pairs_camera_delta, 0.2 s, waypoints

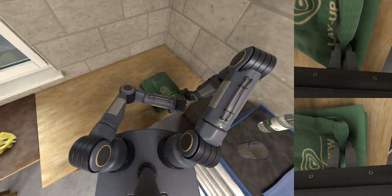R 259 -9 872, -25 4 97, 43 90 7, 8. L 137 51 841, -25 4 97, 43 90 7, 7. Base. Head -2 61. Camera 1584, 0 -48 -88

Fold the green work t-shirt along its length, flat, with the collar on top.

R: position x=+0 y=+1 z=+2 rotation rx=-0.1 ry=+0.0 rz=+0.0 grip=-2 | L: position x=+0 y=+1 z=+3 rotation rx=-0.2 ry=+0.1 rz=+0.0 grip=-2 | base forward=+0 left=+0 turn_left=+0.0 | head pan=-0.1 tilt=+0.0
